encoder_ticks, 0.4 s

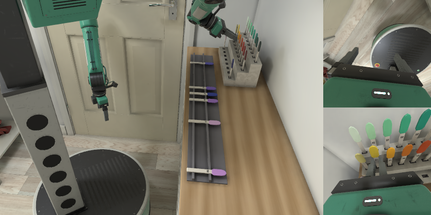R joints 74 -4 -118 56 30 -83 122, 759 -30 943, 72 -50 -47, -57 -82 0, 11. L joints 27 33 -121 77 14 -37 104, 175 253 526, 0 0 -100, -2 -100 0, 110. Torso joints 796. Camera -77 -839 1412, 39 68 -62, 88 -48 1
2887,1999,701,2684,2384,1109,3433,11,2359,2420,669,2920,2203,1632,3235,110,796

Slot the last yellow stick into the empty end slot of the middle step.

2870,1992,699,2661,2374,1120,3435,7,2359,2420,669,2920,2203,1632,3235,110,796
